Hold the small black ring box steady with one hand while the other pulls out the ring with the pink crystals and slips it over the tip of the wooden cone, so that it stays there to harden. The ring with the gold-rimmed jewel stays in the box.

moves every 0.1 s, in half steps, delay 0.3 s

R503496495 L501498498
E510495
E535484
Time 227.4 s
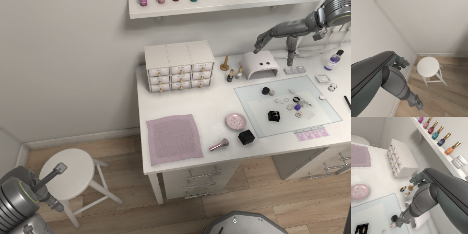C556 R596640415500600500419500559114t518487647i525624648m505625649r485625645l467623622e689544378 L407649288500600500581500441114t518513647i525376648m505376649r485375645l467377622e476636215

E567469
E590459
E593457
E573467
hold
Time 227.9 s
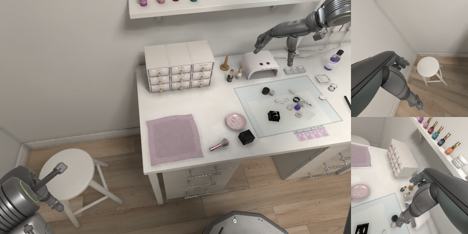C556 R596640415500600500419500559114t518487647i525624648m505625649r485625645l467623622e689544378 L408649288500600500581500441114t518513647i525376648m505376649r485375645l467377622e476636215

hold
hold
hold
hold
hold
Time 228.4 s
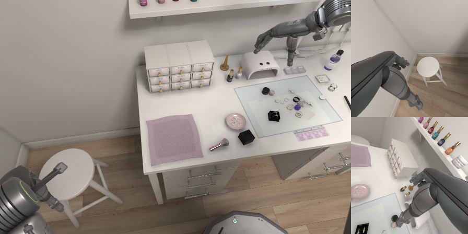C556 R596640415500600500419500559114t518487647i525624648m505625649r485625645l467623622e689544378 L408649288500600500581500441114t518513647i525376648m505376649r485375645l467377622e476636215

hold
Rm500499500
Ri498500500m500482499r500490501l500498501
Ri495500500m500452485r500456495l502476508
Ri494500499m502436458r502427464l506440497
Ri495500499m503450444r503439440l509428465
Rm503477458r502471447l506453443
Rr501495473l502485457
Rm500499494l500501480
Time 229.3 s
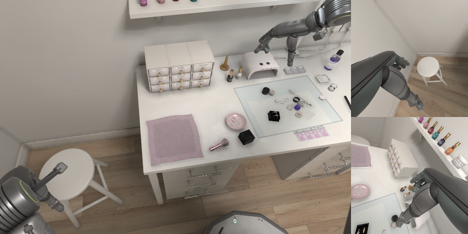C556 R596640415500600500419500559088t518487647i520623648m506564620r486561624l471576627e689544378 L408649288500600500581500441114t518513647i525376648m505376649r485375645l467377622e476636215

Rr501500497
Rr500500497l500501497
Rl500500498
Rr500500498
Rr500501498
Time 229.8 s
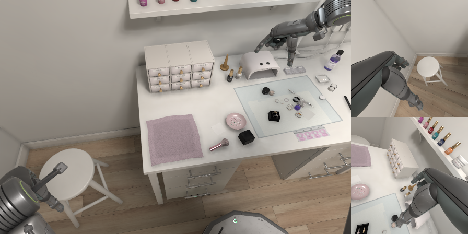C556 R596640415500600500419500559083t518487647i518624647m507552588r488547581l474547572e689544378 L408649288500600500581500441114t518513647i525376648m505376649r485375645l467377622e476636215

Li499500500m500508500r500502500
Li497500500m500531494r500523500l501509504
Li494500500m501559471r501561484l504542506
Li494500500m502560446r503572448l508571483
Lm502536453r503548438l507562453
Lr502515455l504531446
Lm501503492l501504466
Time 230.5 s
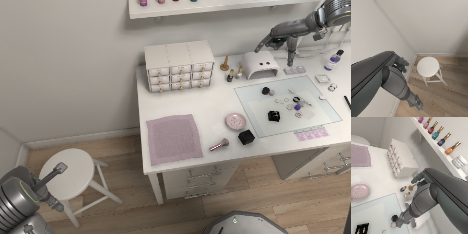C556 R596640415500600500419500559083t518487647i518624647m507552588r488548579l474546571e689544378 L408649288500600500581500441094t518513647i520377648m505425631r485422637l469406630e476636215

Lm500501494r500499496l501500491
Lr500500498l501500498
Lm500500497l500500498
Ll500499497
hold
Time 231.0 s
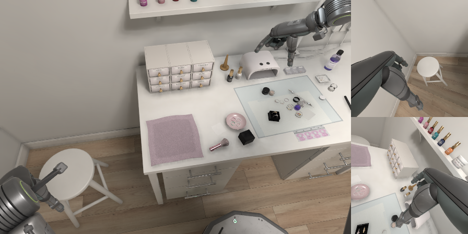C556 R596640415500600500419500559083t518487647i518624647m507552588r488548579l474546571e689544378 L408649288500600500581500441083t518513647i518376648m507448590r488452580l475454574e476636215

R503498495t500503501i500491502
R507508489500496502500t500506501i500487502
R513522478497490503500t500509501i500486501
R523546462493480505500t500510500i500489500
R532564448490474506500t500510500i500490500
R536576440489470506500t500510500i500490500
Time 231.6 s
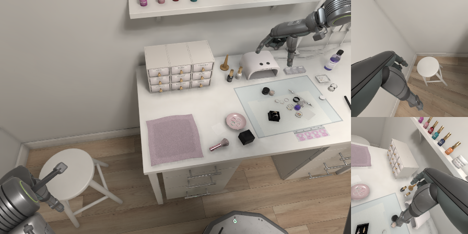C556 R596641415500600499419500558073t518492648i518613649m507552588r488548579l474546571e690546378 L407649288500600500581500441083t518513647i518376648m507448589r488453579l475453571e476636215

R536578440489468506500t500510500i500489500
R534580440489468506500t500511500i500495500
R534582440489466506500t500511500i500496500
R534584438488466508500t500504500i500493500r500500499
R535592434486466507500t500499500i500499500r500500499
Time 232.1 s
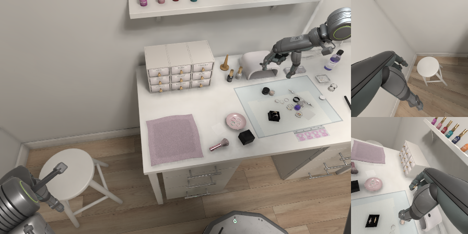C556 R602655404497600492409501542048t518508648i518596649m507552588r488548579l474546571e698564369 L408649288500600500581500441083t518513647i518376648m507448589r488453579l475453571e476636215

R536598432488466508500t500501500i500501500r500500499
R533600436490474506500t500503500r500500501
R528592447493482505500t500504500r500500501
R519572461496490501500
R511548476
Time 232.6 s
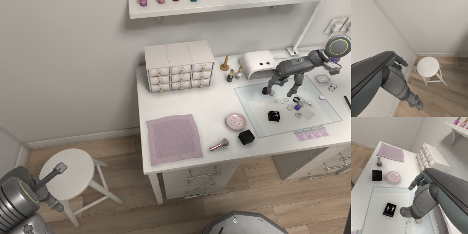C556 R609674392495598482402499520040t518514648i518594649m507552588r488548578l474546571e702588356 L408649288500600500581500441083t518513647i518376648m507448589r488453579l475453571e476636215

R507524487
hold
hold
hold
hold
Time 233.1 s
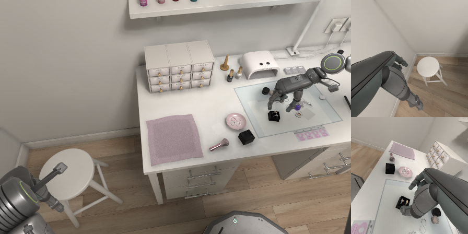C556 R612686385495598479401498514038t518517648i518594649m507552588r488548579l474546571e701599349 L408649288500600500581500441083t518513647i518376648m507448589r488453579l475453571e476636215

R500498498
hold
hold
R501496496
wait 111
R500510500502500500500
R500524502
R499546504
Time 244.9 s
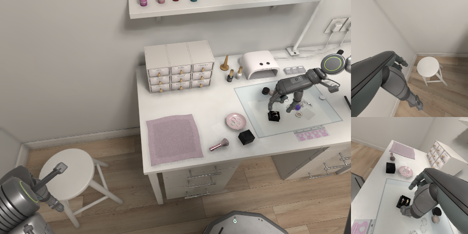C556 R613687385495598479401498514038t518517648i518594649m507552588r488548579l474546571e701599349 L408649288500600500581500441083t518513647i518376648m507448589r488453579l475453571e476636215

R499560504
R500558502
R500546500
R500528498
hold
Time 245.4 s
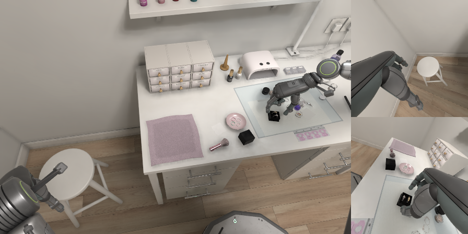C556 R612696386495598480401498514038t518517648i518594649m507552588r488548579l474546571e697608345 L408649288500600500581500441083t518513647i518376648m507448589r488453579l475453571e476636216

hold
Rt500501500i500498500
Rt500505500i500495500
hold
Rt500504500i500495500
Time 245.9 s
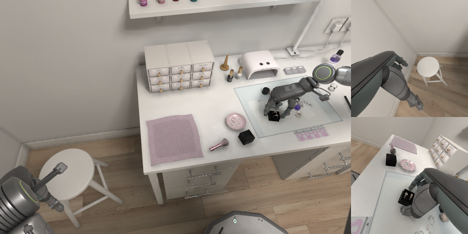C556 R612699386495598480401498514038t518517648i518594649m507552588r488548579l474546571e696611344 L408649288500600500581500441083t518513647i518376648m507448589r488453579l475453571e476636216

Rt500504500i500495500
Rt500504500i500495500
Rt500504500i500495500
Rt500505500i500495500
Rt500505500i500495500
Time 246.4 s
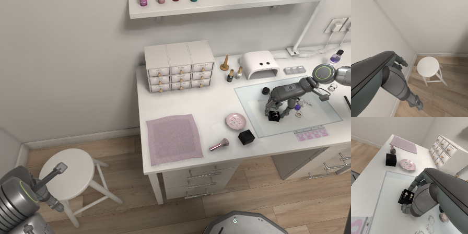C556 R612699386495598480401498514027t518524648i518586649m507551588r488548579l474546571e696611344 L408649288500600500581500441083t518513647i518376648m507448589r488453579l475453571e476636216

Rt500501500i500499500
Rt500504499i500495499m500500499r500500499l501500499
Rt500508498i501491498m500500497r500500496l501501497
Rt501511497i501489497m500500496
Rm500500496r500500496l501501497
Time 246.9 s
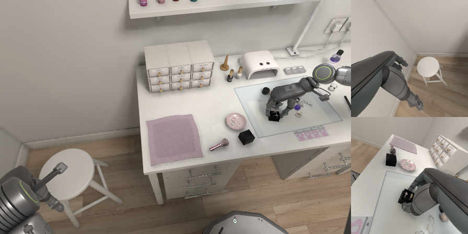C556 R612699386495598480401498514023t518527648i518583650m507551588r488548579l475546571e696611344 L408649288500600500581500441083t518513647i518376648m507448589r488453579l475453571e476636216

Rt501511498i501489498m500500496r500500497l501501497
Rm500500496r500500497
Rm500500496r500500497l500500497
Rm500500496r500501497l500500497
hold
